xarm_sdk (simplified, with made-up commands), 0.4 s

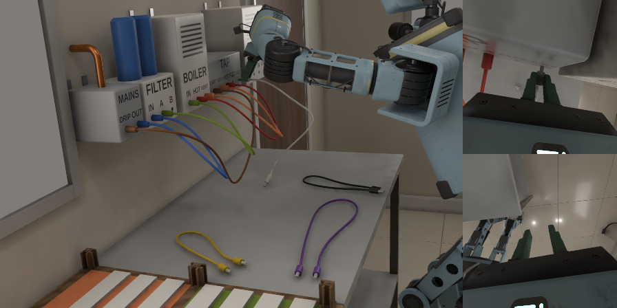R 369 -341 230, 0 1 -100, 44 -90 -1, 35. L 645 213 348, 43 15 -89, 33 -94 0, 15. Base. Camera -552 1588 613, 66 -70 -28, -74 -67 -7
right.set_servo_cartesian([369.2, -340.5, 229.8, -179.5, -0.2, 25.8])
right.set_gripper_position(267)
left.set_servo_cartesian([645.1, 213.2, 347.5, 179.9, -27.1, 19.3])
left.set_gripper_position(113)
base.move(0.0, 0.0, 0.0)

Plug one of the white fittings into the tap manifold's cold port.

right.set_servo_cartesian([369.6, -340.1, 229.8, -179.5, -0.1, 25.8])
left.set_servo_cartesian([651.3, 216.1, 347.5, 179.8, -27.2, 19.4])
left.set_gripper_position(0)
base.move(0.1, 0.0, 0.0)
